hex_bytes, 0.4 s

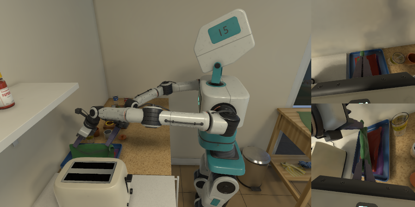R -284 637 766, -51 69 -52, 4 62 78, 8. L -453 616 743, -62 79 3, 5 0 100, 2. Base. Camera 729, -1 45 89, 100 3 0

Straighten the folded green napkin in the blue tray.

7ED8BB817800800800F4979E8D086C800800800F5F800800800
